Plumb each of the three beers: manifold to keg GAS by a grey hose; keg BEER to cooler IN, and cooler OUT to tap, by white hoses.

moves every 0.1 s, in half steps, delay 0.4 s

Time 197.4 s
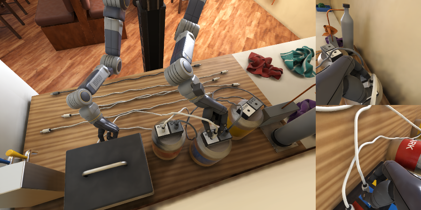C558 R447669303492566425588540526004t515533624i516560626m507545563r490543556l478542551e441646402 L549624299506573432401498490004t515467624i516440625m507455562r490457556l478458551e533604407

R502500499498500501500 L501500504
R503502497497500499500 L501500504505500502500
R505502496497500499500 L503500503
R504502494 L503500503
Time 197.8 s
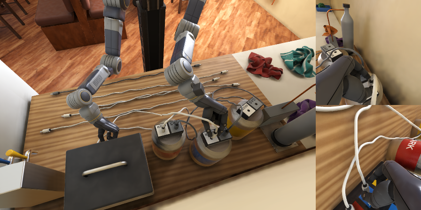C558 R447669303492566425588540526004t515533624i516560626m507545563r490543556l478542551e441646402 L549624299506573432401498490004t515467624i516440625m507455562r490457556l478458551e533604407

R504502494 L504506505
R505500496 L506504504
R506498498 L505504502
R504500499 L504502505
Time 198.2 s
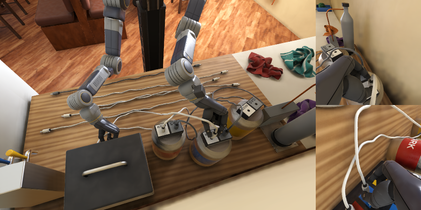C558 R448670301492565424588540525004t515533624i516560626m507545563r490543556l478542551e442646402 L549625299505575434401498490004t515467624i516440625m507455562r490457556l478458551e533601406

R502502499 L505502507
R500502500 L507502506
R504500500 L507502502
R507498502t501516494i503483493 L506502498
